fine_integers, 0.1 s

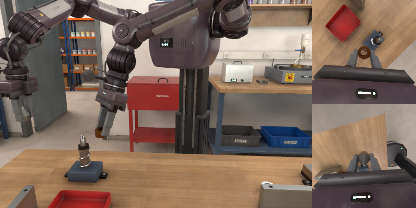R 635 -288 184, 0 0 -100, -95 -31 0, 31. L 560 -22 165, 31 -14 -94, -41 -91 0, 34. Base. Camera 1011 428 419, -83 -49 -27, -51 86 0
63518,-28845,18421,25452,-18402,-30,3148,56009,-2239,16476,29580,-6351,5179,3389,0,0,0

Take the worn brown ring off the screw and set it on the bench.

63535,-28783,18483,25451,-18397,-21,0,54555,2403,14248,29502,-6602,5155,46,4,4,3
